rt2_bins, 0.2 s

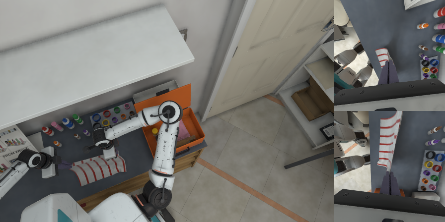R 359 -206 176, 0 0 -100, 92 -40 0, 2. L 452 11 176, -6 -16 -98, 90 -43 1, 2. Base. Camera -14 -242 1281, 31 -26 -91, -65 -76 -1

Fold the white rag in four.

0 139 123 121 126 126 128 249 140 123 121 128 128 128 249 128 128 128
